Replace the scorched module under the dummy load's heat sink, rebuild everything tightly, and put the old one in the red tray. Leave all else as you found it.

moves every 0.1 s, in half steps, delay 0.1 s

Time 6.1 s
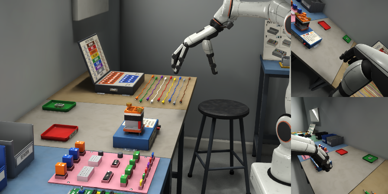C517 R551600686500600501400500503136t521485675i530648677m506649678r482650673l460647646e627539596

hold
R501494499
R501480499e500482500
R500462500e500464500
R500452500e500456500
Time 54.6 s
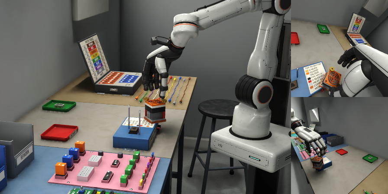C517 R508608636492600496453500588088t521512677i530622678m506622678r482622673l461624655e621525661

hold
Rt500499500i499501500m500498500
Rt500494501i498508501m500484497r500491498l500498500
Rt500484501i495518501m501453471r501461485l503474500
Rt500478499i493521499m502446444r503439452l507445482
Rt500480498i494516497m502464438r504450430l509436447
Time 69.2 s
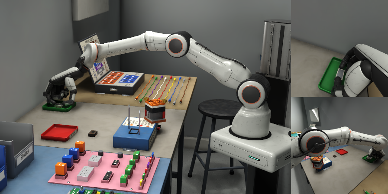C517 R400648701492593463403500523016t524539654i525592656m509562603r486557591l470555582e533572683

Rt501508498i501493498m500500495r500500496l501501496
R503496500i501492497m500500496r500500496
R503482500m500500496r500501496l501501497
R504462498m500500496r500501496l500501497
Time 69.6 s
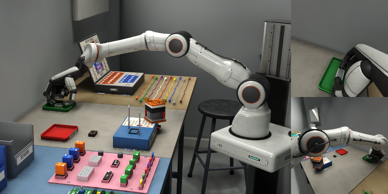C517 R400647701492593463403500523016t524539655i524591656m509561597r486557586l470556578e533572683

R515438487500504500500i501493497m500500496r500501496l500501497
R526426472500510500500t500505498i501495498m500500496r499501496l500501497
R539438457500518500500i501496499m500501497r499502498l500501498
R551462451500524500500i501495498m500502498r499502499l500501499
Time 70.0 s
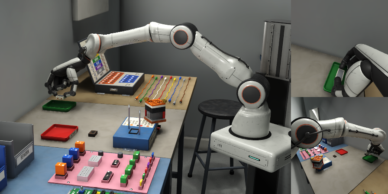C517 R404634697489593464404500529016t524539655i524591656m509562591r486558581l470558574e538563680

R557476441501526499500t501507498i501494498r500502499l500501499
R563478435501528499500i501493497m500501499r500502499
R565480432501530499500t501508497i501492497m500501499
R561482437501528499500r499501499
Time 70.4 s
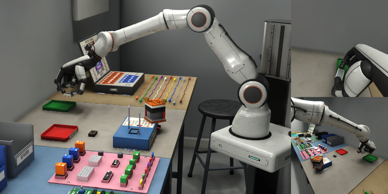C517 R416629684481592466412499548017t524539655i525591657m509563590r486561580l469559573e552544669

R554482441500524497500t500509497
R550486446501522496500
R550486446501522496500
R552484444501522496500
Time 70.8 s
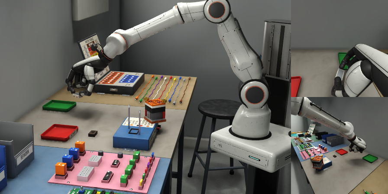C517 R427626672475592471424500564017t524539655i524591657m509564589r485561580l469559573e566534659

R554482441500526497500
R560482435501528499500
R567482428503530497500
R569480425501532496500
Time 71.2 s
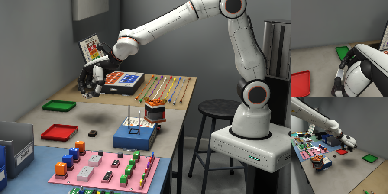C517 R439622659469592476438500579017t524539655i524591657m509564589r485561580l469559573e578528653

R571478421500536497500
R571478421501536499500
R571480421500534497500
R571478421500534497500
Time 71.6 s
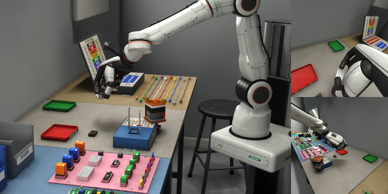C517 R454618642464592486462499592017t524539655i524591657m509564589r485561580l469559573e588526648

R571480421500534497500
R572478419498534496500
R572480419498534496500
R569480420500534497500
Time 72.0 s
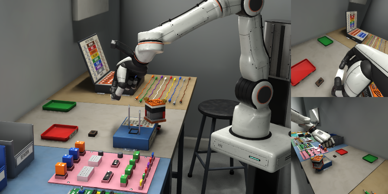C517 R470613625461592495487500599017t524539655i524591657m509564589r485561580l469559573e590526644

R569482420500536497500
R566484422498536496500
R560500433498530496500
R537538458498518496500
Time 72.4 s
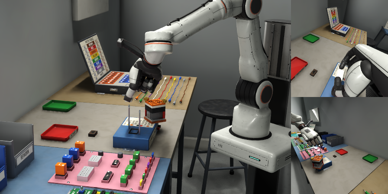C517 R485609608462592505514500599017t524539655i524591657m509564589r485561580l469559572e587527637

R513572483
R504586496
R503580500
R501560501
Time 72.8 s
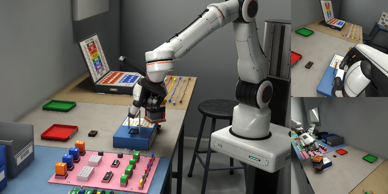C517 R488625605463593507519500598017t524539655i524591657m509564589r485561580l469559572e582530631

R501538501
R501514501
Rt501508497
R501498501500500500500t501507497i501493497
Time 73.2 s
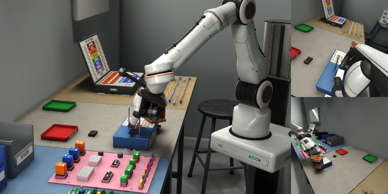C517 R488632604463593507519500598017t524539655i524591657m509564589r485561580l469559572e580531629

Rt501505498i501496498
R501502501t501504498m500500501r500500501
R502506504499500501500m500499502l501499501
R502512507499500504500r500499502l501499502
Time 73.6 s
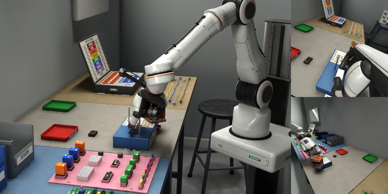C517 R488632605463593507519500598018t525539655i525591657m509564590r485561580l469559573e580531629

R500514506m500499502
R500514503
R501514501
R501512501
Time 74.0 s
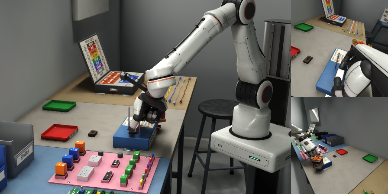C517 R488636605461592507519501598017t525539655i525591656m509563592r486560582l469558574e580531628

R501508501
R501504501
hold
hold
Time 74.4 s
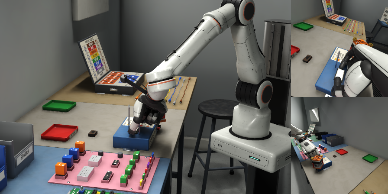C517 R488638605462592507519501598017t525538655i525591656m509563592r486560582l469558574e579532628

Rt500503499i500498499
R500498500t500501500i500499500
Rt500499500i500501500
R501494501t500498500i500502500
R501482501t500497500i500502500
R501464501t499495500i499506500m500499504r500499503l500499502
R499436501t499497500m500499508r500497505l501497504
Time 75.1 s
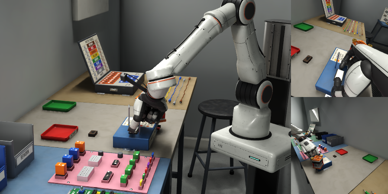C517 R488635605462592507519501598020t525536655i525594656m509563592r486560582l469558574e579531628

R499414501t499499500m500500509r501496505l501497505
R501404501m500500508r500497505l501497504
R501410501m500500505r500500503l501500502
R499432501m500500503r500500503l501500503
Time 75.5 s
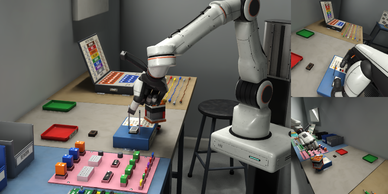C517 R488616605462592506518501598024t524534655i524598656m509562603r486555589l470554580e584529633

R500458503r500500503
R500478503m500500501r500500503l500500502
Rr500501502l500501502
R500500500r500501502
